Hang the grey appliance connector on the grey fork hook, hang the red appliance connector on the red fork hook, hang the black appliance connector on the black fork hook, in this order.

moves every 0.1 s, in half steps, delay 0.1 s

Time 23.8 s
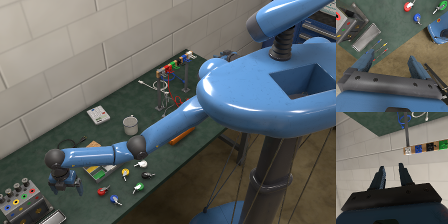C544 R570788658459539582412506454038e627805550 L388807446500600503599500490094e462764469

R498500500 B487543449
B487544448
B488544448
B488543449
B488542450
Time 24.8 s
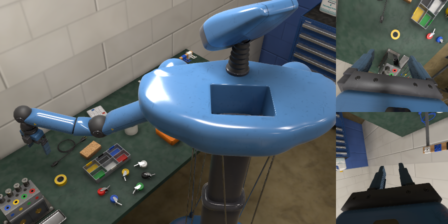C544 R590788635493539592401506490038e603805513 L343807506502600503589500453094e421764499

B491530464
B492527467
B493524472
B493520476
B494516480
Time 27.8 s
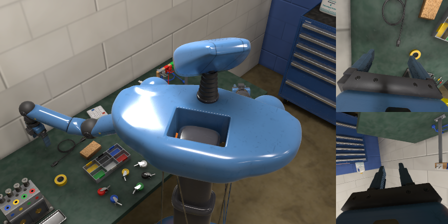C544 R597817622510539591401506508038e587833499 L330835541502600503578500438094e405791519

R500538500e500540502 L500536500e500540500
R500530500e500540504 L500530500e500540500
R502516500e500528506 L500518500e498528500
hold
R500500498
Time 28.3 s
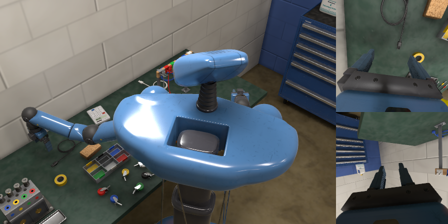C544 R597825622510539591401506508038e588843500 L330844541502600503578500438094e405801519

hold
hold
hold
L506518494500498500460
L511536488500498500460
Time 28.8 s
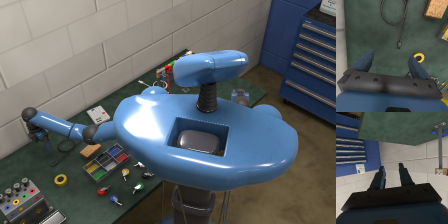C544 R597825622510539591401506508038e588843500 L330844541502600503578500438094e405801519

L515552483500498500460
L517560479500496500500
L519566479500496500460
L517560483500496500500
L515546487
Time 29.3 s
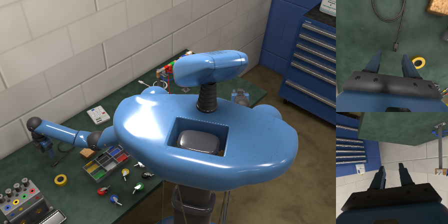C544 R597825622510539591401506508038e588843500 L334858536502600503580500440050e410810516

L511530488500498500500
L504514494
hold
L500500500
hold
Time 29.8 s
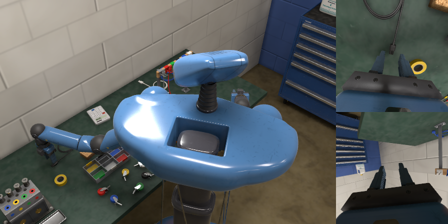C544 R597825622510539591401506508038e588843500 L337866534502600503581500442039e413814515

L500502500
L502518500500502500500
L502536500500506500500
L502542500500506500500
L500540500
L500536500
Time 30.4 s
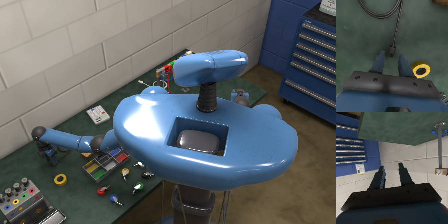C544 R597825622510539591401506508038e588843500 L337872534503600503579499439039e413815515

L500528500
L500514500
hold
hold
L502500500500502500461
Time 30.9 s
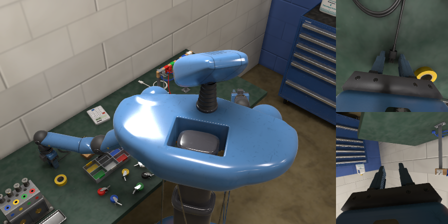C544 R597825622510539591401506508038e588843500 L337878534502600503579500439039e413815515

hold
hold
hold
hold
hold
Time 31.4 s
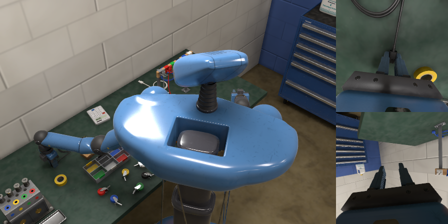C544 R597825622510539591401506508038e588843500 L337878534502600503579500438019e414815515

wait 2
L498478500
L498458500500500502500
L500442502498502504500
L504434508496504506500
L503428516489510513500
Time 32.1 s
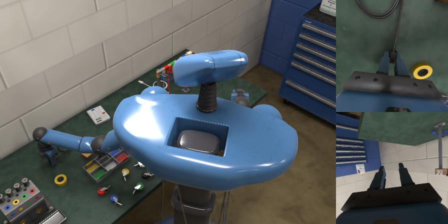C544 R597825622510539591401506508038e588843500 L337870534501600502578501438019e414816515

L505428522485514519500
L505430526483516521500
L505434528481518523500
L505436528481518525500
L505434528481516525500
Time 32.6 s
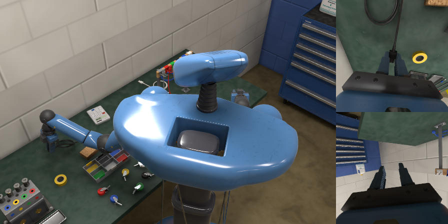C544 R597825622510539591401506508038e587843500 L338851540482598490569505428019e420820521

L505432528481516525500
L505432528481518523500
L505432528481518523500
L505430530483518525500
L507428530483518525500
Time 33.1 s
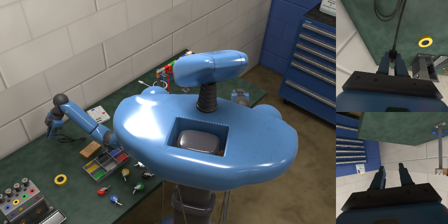C544 R597825622510539591401506508038e587843500 L339833548457588478555506416019e425822529

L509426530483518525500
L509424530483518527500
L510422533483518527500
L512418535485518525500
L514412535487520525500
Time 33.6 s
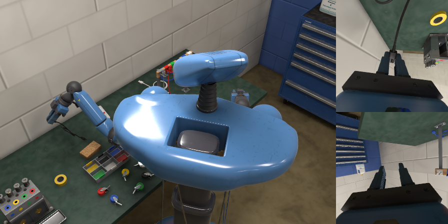C544 R597825622510539591401506508038e588843500 L342812557433570475538503408019e431822536

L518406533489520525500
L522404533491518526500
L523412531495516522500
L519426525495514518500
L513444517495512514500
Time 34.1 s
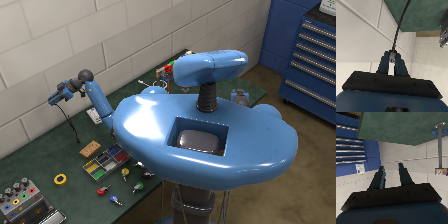C544 R597825622510539591401506508038e588843500 L347787566416550482521501402019e434820543

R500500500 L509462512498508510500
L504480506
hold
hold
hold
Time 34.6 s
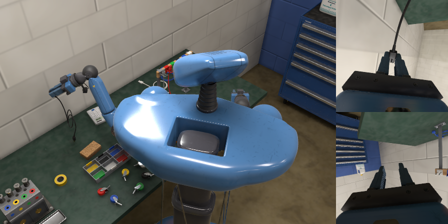C544 R597826622510539591401506508038e588843500 L349778569411544487515500401019e434819546

hold
hold
hold
hold
hold
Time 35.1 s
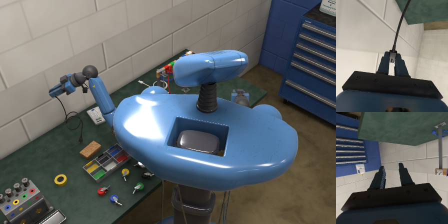C544 R597826622510539591401506508038e588843500 L349778569411544487515500401019e434819546

hold
hold
hold
hold
hold
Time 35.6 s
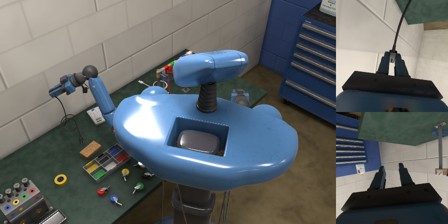C544 R597826622510539591401506508038e588843500 L349778569411544487515500401019e434819546

hold
hold
hold
hold
hold
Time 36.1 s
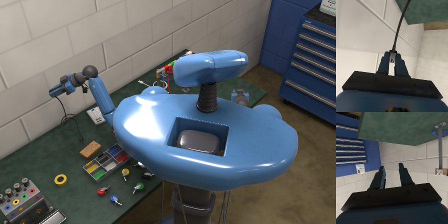C544 R597826622510539591401506508038e588843500 L349778569411544487515500401019e434819546

hold
L510480504502506504500
L517458511502510510500
L527436515503514514500
L533420520503518516500
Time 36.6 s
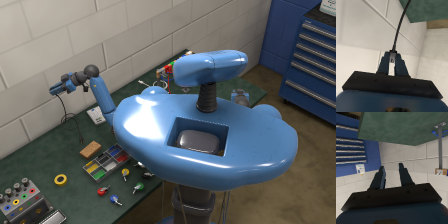C544 R597826622510539591401506508038e588843500 L351774570409541490511501401019e434818547

L537408524503520520500
L541402526503522522500
L543400526503524522500
L543400526505524522500
L545400526505522522500
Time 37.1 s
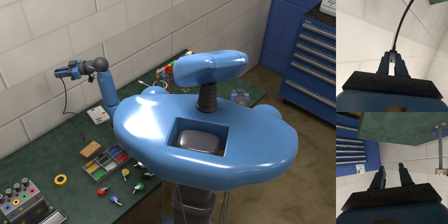C544 R597826622510539591401506508038e588843500 L361750577403523510491504401019e434812553

L549402524503522520500
L557406525503522518500
L563412523503522518500
L571418521501522516500
L579426520501520512500
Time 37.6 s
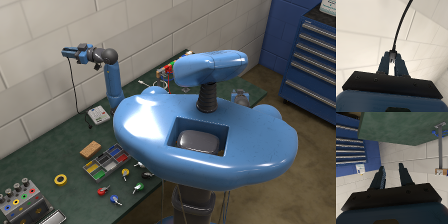C544 R597826622510539591401506508038e588843500 L376724584405504531469504405019e434801563

L585434518502518510500
L591442516500518508500
L595452513500516506500
L600460511500514502500
L602468509498514500500
